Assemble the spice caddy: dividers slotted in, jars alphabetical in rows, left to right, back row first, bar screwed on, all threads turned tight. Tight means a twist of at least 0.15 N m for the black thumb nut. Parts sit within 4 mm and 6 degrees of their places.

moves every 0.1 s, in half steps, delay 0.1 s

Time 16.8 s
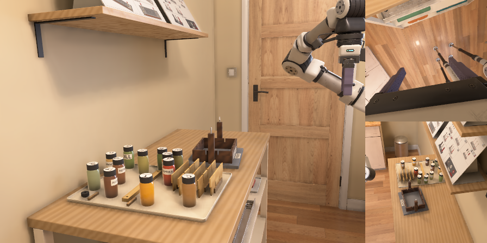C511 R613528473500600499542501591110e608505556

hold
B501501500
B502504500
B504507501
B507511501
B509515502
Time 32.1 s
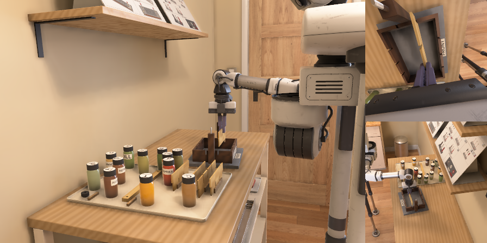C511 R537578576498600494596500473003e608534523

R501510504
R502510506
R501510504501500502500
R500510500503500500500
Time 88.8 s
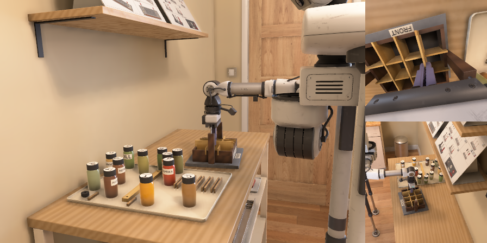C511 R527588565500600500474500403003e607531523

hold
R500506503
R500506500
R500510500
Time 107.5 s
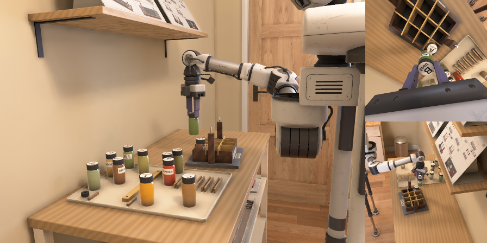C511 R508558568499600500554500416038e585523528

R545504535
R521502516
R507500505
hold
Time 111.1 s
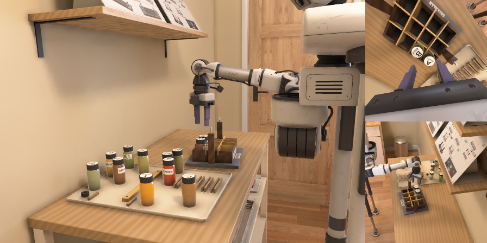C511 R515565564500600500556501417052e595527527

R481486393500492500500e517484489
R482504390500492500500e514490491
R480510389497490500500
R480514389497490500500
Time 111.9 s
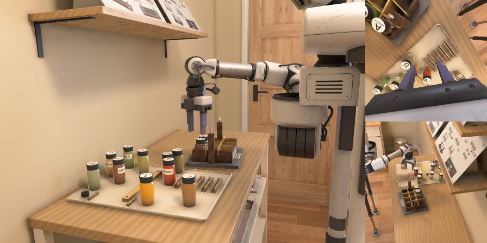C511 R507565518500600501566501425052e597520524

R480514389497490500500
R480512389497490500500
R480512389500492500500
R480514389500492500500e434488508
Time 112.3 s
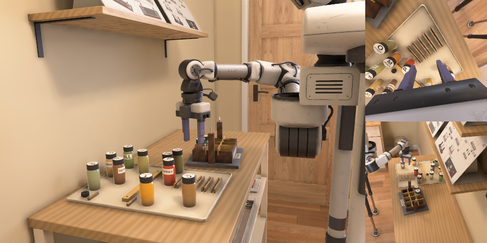C511 R503567495500600500571500430052e589518525

R482514390497490500500e418512517
R481516396498490501500e408524517
R482520406498492501500e413510508
R488528432
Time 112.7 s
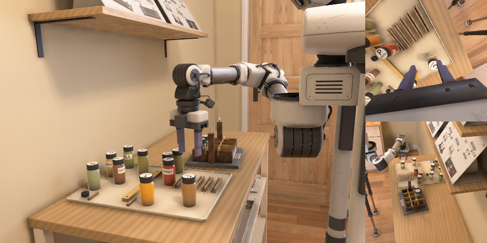C511 R499570472500600501576501435052e573518528

R494532461
R497522484498498501500
hold
hold
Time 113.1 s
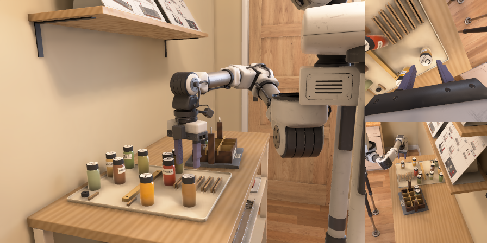C511 R498575465500600500577500436052e563518528

hold
hold
R500514503
R501530502
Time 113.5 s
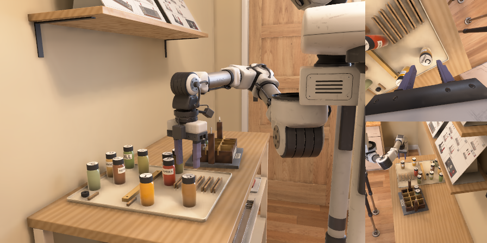C511 R498576465499600500577500436052e563518528

R501544502
R500548500
R500540500
R500528500
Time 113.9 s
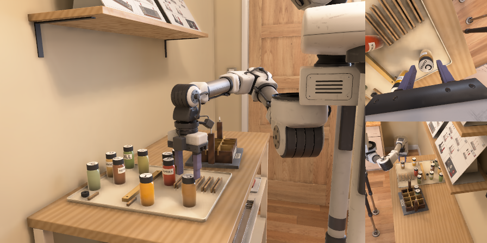C511 R498585465500600500577500436052e563521529

R500514500
hold
hold
R500500500502500499460
R500500500502500499460
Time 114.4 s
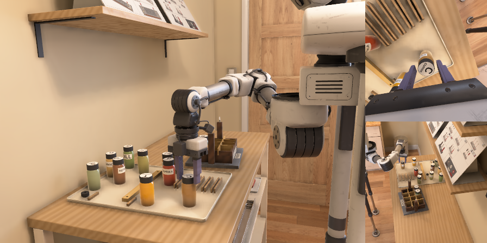C511 R498587465499600500577500436052e562523529

R500500500500500500460
R500500500500500500460
R500500500500500500490
R500500500500500500490
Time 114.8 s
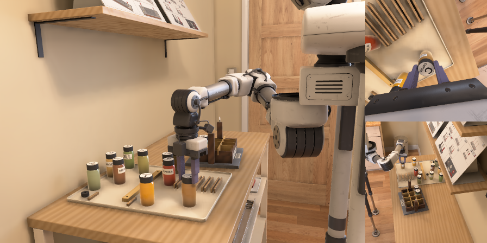C511 R498587465500600500577500436038e562523529

R500500500500500500490
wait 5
R501476502
R501450504
R503430516
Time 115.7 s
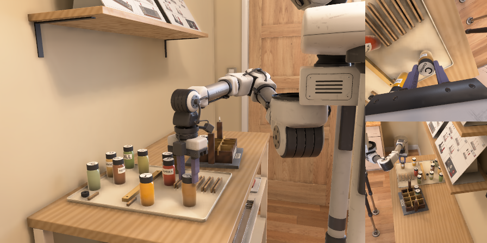C511 R498586465500600500577500436038e562522529

R507426533
R513438562
R516454588
R519466604
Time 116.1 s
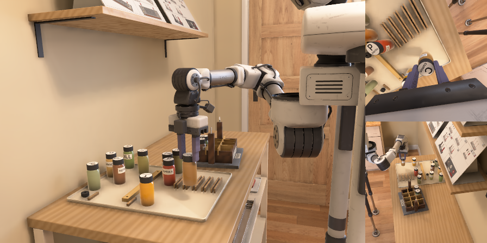C511 R499571473500600500577500436038e570519528

R520468608
R519468607
R519470607500500500500e559498487
R520470608e556480480
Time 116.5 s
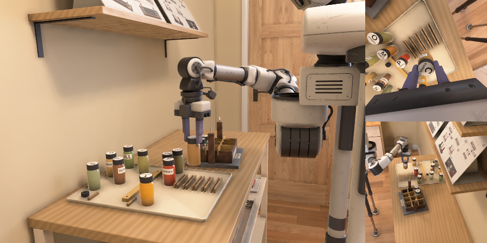C511 R503564495500600500577500436038e585525529

R520468608e543484483
R519468607e526498491
R519470607e521486488
R520468608e517470483
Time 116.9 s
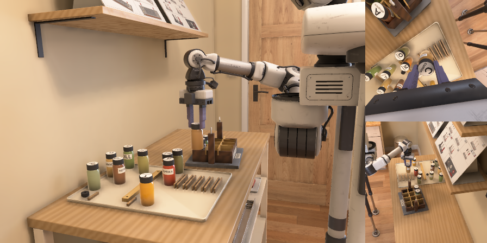C511 R507558517500600499577500436038e595523526

R520468608e507476489
R517472608e496492498
R518478610
R518490612
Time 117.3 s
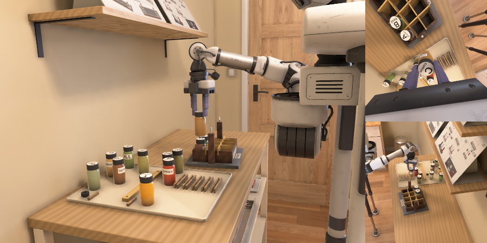C511 R512551540500600499577500436038e597519524

R520502611
R517516611
R517526608
R516530607
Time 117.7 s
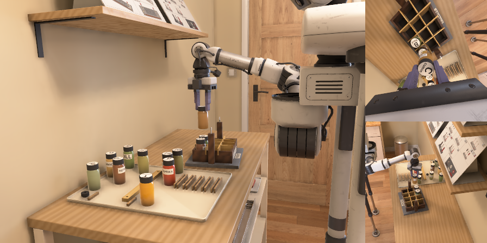C511 R516551564500600500577500436038e593521526

R515530599
R510526578
R507520552
R503510526
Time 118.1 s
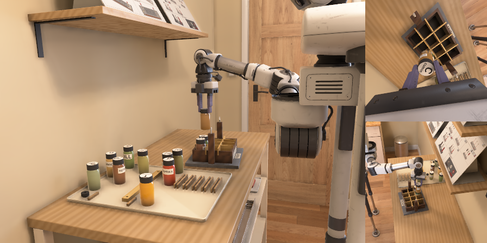C511 R520557584500600499577500436038e586525528

R499502508
hold
hold
hold
R497520500
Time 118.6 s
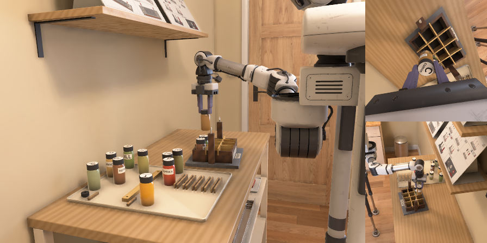C511 R520558587500600500577500436038e585525529

R497540500498500501500
R498550501
R500548500
R500548500
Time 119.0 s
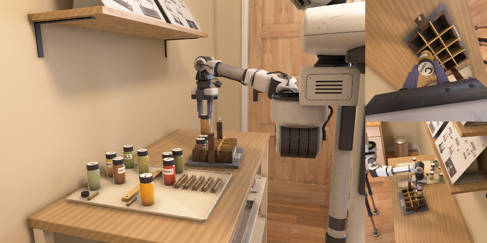C511 R520565587500600500577500436038e586529530

R500552500
R500558500
R500560500
R500548500
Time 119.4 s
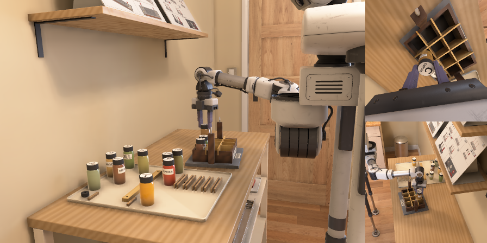C511 R520577587500600500577500436038e588534530

R500532500
R500518500
R500510500
hold
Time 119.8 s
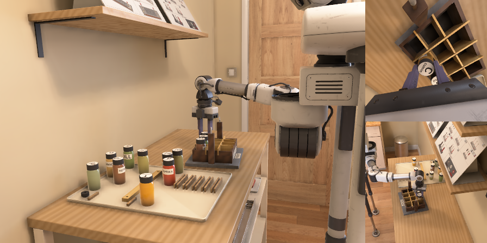C511 R520584587500600500577500436038e589538531

hold
R500500500500500500514
hold
hold
hold
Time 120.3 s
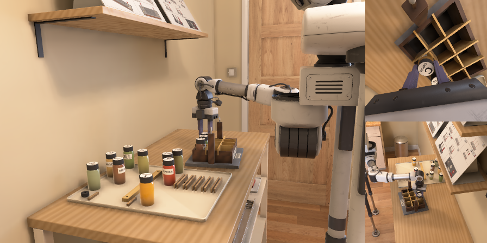C511 R520585587500600500577500436042e590539531

hold
hold
R500476500
R496452498
R485438494
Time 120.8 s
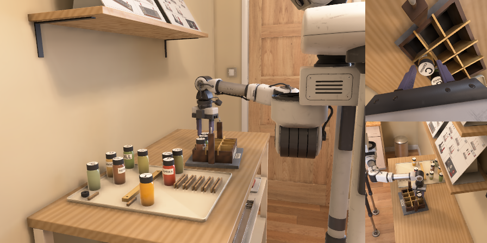C511 R520583587500600500577500436052e589538531

R470442486
R441460476
R417482465500502500500
R401496460
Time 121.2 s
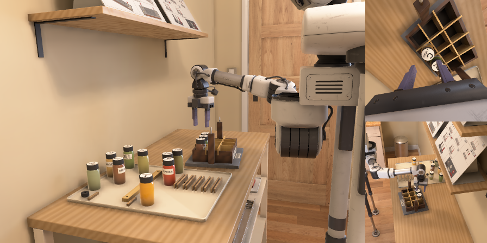C511 R513572584500600500577500436052e584532531

R397498458500502500500
R397498458500502500500
R396498456500504500500
R395500458
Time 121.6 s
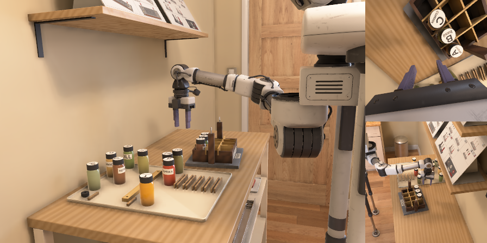C511 R492571576500600500576500435052e569531532

R396500459
R397500458500502500500
R397498458
R397498458501502502500
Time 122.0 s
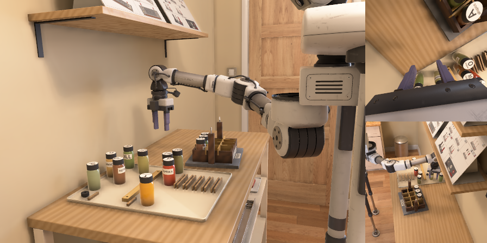C511 R470571567500600499575499434052e550530530

R397500458501502502500
R401504460
R410510463500502500500
R437522474
